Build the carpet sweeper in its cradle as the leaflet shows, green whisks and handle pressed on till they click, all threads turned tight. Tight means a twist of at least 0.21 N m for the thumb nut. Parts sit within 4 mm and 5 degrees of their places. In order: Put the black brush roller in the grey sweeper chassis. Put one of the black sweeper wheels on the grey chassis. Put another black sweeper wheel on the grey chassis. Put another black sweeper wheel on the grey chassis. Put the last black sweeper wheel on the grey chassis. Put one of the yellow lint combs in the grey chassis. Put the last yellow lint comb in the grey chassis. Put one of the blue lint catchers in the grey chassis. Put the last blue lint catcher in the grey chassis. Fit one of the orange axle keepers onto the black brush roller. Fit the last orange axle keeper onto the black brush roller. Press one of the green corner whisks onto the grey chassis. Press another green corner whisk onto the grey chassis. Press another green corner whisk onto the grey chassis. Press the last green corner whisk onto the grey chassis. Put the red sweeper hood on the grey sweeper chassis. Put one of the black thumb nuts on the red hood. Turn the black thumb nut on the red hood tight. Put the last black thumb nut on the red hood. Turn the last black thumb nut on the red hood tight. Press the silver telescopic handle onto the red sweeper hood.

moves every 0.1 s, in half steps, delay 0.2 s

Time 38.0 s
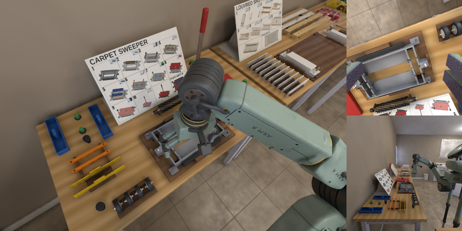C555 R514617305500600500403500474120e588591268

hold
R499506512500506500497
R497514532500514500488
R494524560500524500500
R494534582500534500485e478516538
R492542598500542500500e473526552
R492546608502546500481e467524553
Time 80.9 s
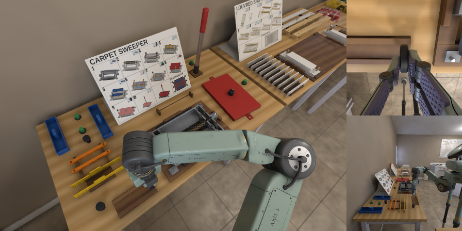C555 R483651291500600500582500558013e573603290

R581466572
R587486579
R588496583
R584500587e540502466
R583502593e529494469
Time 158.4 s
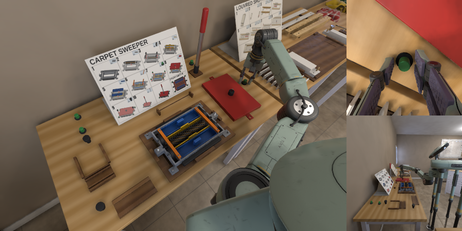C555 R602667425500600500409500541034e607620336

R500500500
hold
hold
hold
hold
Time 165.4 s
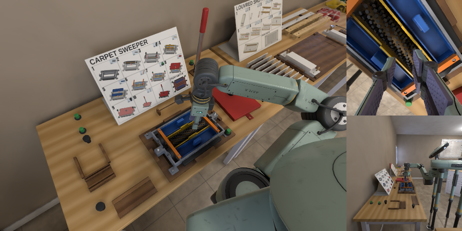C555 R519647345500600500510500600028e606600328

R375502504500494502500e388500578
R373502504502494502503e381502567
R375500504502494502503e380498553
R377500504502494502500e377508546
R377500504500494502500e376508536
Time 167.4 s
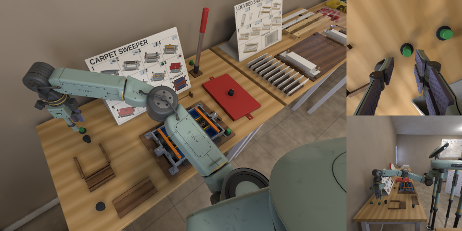C555 R405656347500600500491500600034e493611337

R502502502
hold
R500504502
R500518504
R500534504
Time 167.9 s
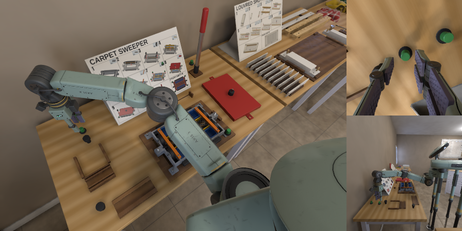C555 R404658347500600500491500600034e493612337

R500540504
R500536502
R500526500
R500520498
hold
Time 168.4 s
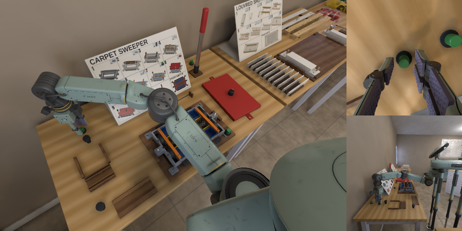C555 R404666348500600500491500600034e494616339

hold
hold
R500500500500500500466
hold
hold
hold
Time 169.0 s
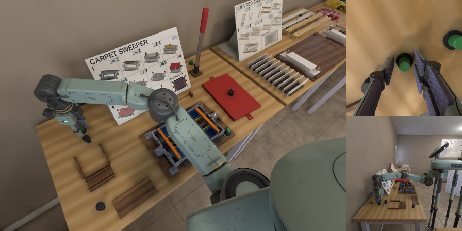C555 R404667348500600500491500600029e494616339

hold
hold
hold
hold
hold
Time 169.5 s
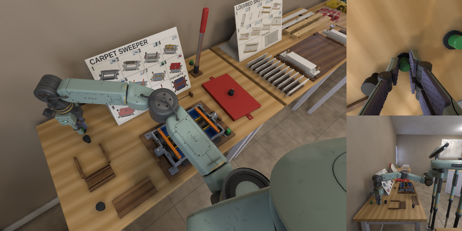C555 R404668348500600500491500600016e494616339

hold
hold
hold
R502478500
R508454501
R530430497
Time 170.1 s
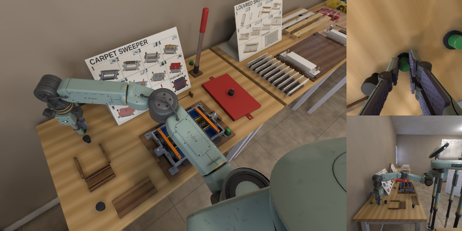C555 R404667348500600500491500600015e494616339

R557424493
R587434492
R605456490
R618478487
R622492486
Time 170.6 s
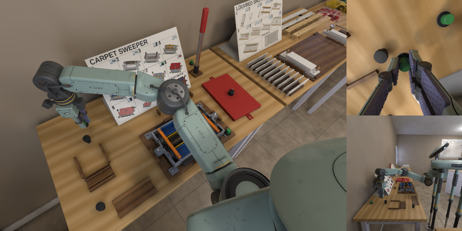C555 R418651346499600501491499600015e510606345

R622498486
R622500488
R624502488
R622504486
R612510487
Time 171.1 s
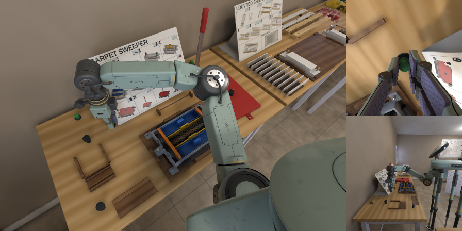C555 R449649343499600501491499600015e541602352

R602516488
R581526492
R559534494
R530534497498500498500
R510528499
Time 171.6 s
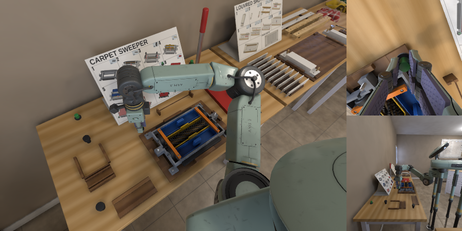C555 R474653341499600501491499600015e564604352

R500516500
hold
R500502498
hold
R500500500
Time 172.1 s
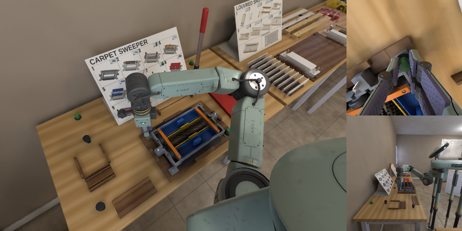C555 R476658340500600500491500600015e565606353

hold
R500502500500500502500
R500506500
R500510500
R500512500
R500512500
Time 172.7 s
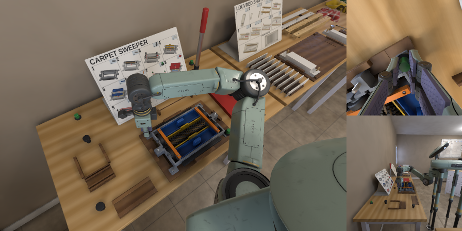C555 R476659340499600500491500600015e566606353

R500512500
R500518500
R500520500
R500518500
R500518500
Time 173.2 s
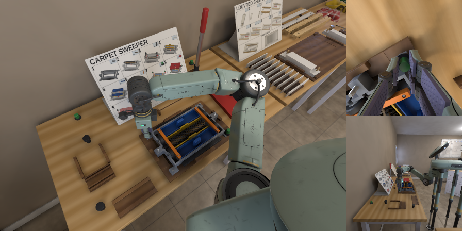C555 R476661340499600500491500600015e566607353

R500522500
R500526500
R500528500
R500528500
hold
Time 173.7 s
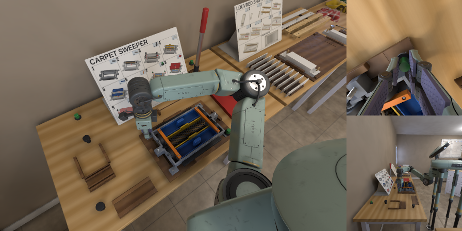C555 R476663340499600500491500600015e566608353

hold
R500510500
R500502500498500498510
R500500500
hold
hold
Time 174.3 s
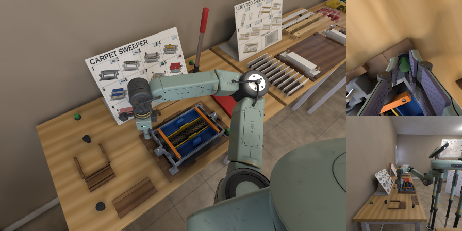C555 R476663340500600500491500600022e566608353

hold
hold
R498476500
R490454501500502502500
R455442504502506502500
R419452506500512504503
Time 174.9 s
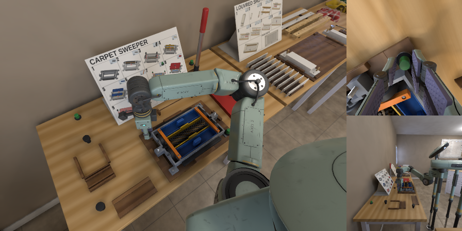C555 R475658340499600499492500600025e565606353

R391470507499516506500e398508514
R381486508501520508504e390526515
R376496512501522508500
R371500520501524508500
R375502528503524510500
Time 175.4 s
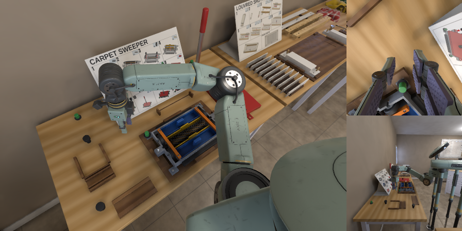C555 R449651342495600500506501600029e541606354

R378502536503524510503
R379500544503524510500
R385502551503522510500
R386504559505522511500
R389508564505524509500
